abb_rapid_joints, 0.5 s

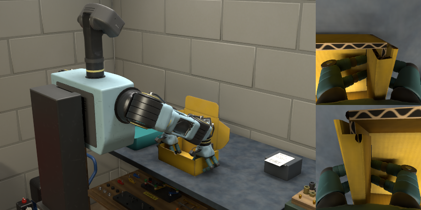R joints 60 3 -77 42 58 -79 -49, 556 -75 847, 0 -9 -100, 1 100 -9, 5, tips 19 -11 108, 19 10 109, -19 11 109, -19 -11 109. L joints 62 20 -83 59 65 -77 -49, 546 156 848, 0 9 -100, 1 100 9, 5, tips 19 13 108, 19 -9 108, -19 -9 109, -19 13 108. Torso joints 799. Base. Camera -670 -1120 1669, 64 71 -30, 74 -67 -1
T_ROB_R: MoveAbsJ [60.5,2.7,-76.8,41.7,57.7,-78.5,-49.4], vmax, fine, tool0;
T_ROB_R: g_MoveTo 4.9;
T_ROB_R: Set_thumb [18.6,-10.7,108.4];
T_ROB_R: Set_index [18.6,10.4,109.1];
T_ROB_R: Set_middle [-18.6,10.5,109.2];
T_ROB_R: Set_ring [-18.6,-10.7,108.7];
T_ROB_L: MoveAbsJ [61.7,20.1,-83.3,59.2,64.5,-77.0,-48.9], vmax, fine, tool0;
T_ROB_L: g_MoveTo 5.5;
T_ROB_L: Set_thumb [18.6,13.0,107.6];
T_ROB_L: Set_index [18.6,-8.7,108.3];
T_ROB_L: Set_middle [-18.6,-8.6,108.6];
T_ROB_L: Set_ring [-18.6,12.8,107.9];
Set_torso [798.7];
Set_base [0.0,0.0,0.0];

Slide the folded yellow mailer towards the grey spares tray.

T_ROB_R: MoveAbsJ [60.8,4.5,-76.0,45.0,58.4,-79.7,-49.0], vmax, fine, tool0;
T_ROB_R: g_MoveTo 32.4;
T_ROB_R: Set_thumb [18.6,-24.8,108.5];
T_ROB_R: Set_index [18.6,25.8,108.4];
T_ROB_R: Set_middle [-18.6,25.9,108.5];
T_ROB_R: Set_ring [-18.6,-25.0,109.0];
T_ROB_L: MoveAbsJ [62.2,21.1,-82.4,60.1,65.5,-77.6,-49.5], vmax, fine, tool0;
T_ROB_L: g_MoveTo 32.1;
T_ROB_L: Set_thumb [18.6,25.5,108.4];
T_ROB_L: Set_index [18.6,-24.9,107.7];
T_ROB_L: Set_middle [-18.6,-25.8,108.0];
T_ROB_L: Set_ring [-18.6,26.0,108.3];
Set_base [0.1,0.1,0.0];
